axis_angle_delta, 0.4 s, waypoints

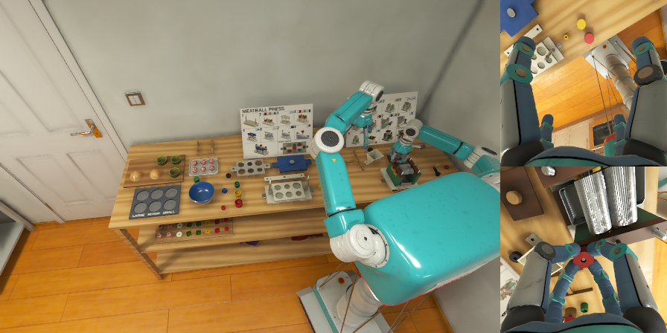R 469 -378 128, -1 1 -100, -22 98 1, 17, tips 0 -15 122, 15 0 122, 0 16 122, -16 0 122. L 467 -40 418, 1 0 -100, -1 -100 0, 126, tips 0 73 123, 73 0 123, 0 -73 123, -73 0 123. Base. Camera -182 633 1211, 62 -19 -76, -34 -94 -4

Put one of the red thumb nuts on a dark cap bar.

right position: 0.0 0.0 -0.1; rotation: -0.01 0.01 -1.00 54.8; gripper: 0.2; thumb: 0.0 2.0 -1.2; index: -2.9 0.0 -2.0; middle: -0.2 -2.9 -1.9; ring: 2.9 0.0 -2.0
left position: 0.0 0.0 0.0
base: 0.0 0.0 0.0
